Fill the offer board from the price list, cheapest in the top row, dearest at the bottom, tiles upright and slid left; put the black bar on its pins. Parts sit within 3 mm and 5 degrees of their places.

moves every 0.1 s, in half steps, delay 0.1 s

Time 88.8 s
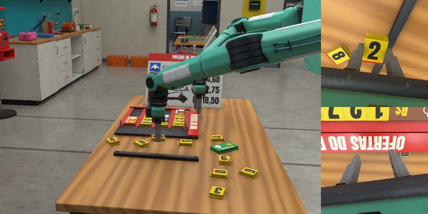C516 R544624652500600500493500600054e601533717 L497624560500600501502501400039e558535499

B531472484
B539465480
B543460478
B544460477
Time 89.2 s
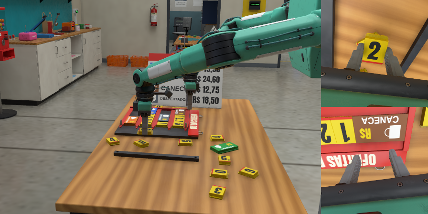C516 R533626675500600500498500600054e594533735 L481625586500600500496500400039e539535521

B542463478
B536468481
B527475486
B517484491
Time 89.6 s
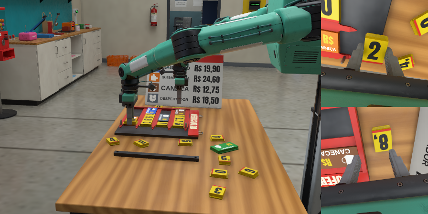C516 R524626698500600500504500600054e589533754 L467625611500600500491500400039e522535542

hold
hold
hold
hold
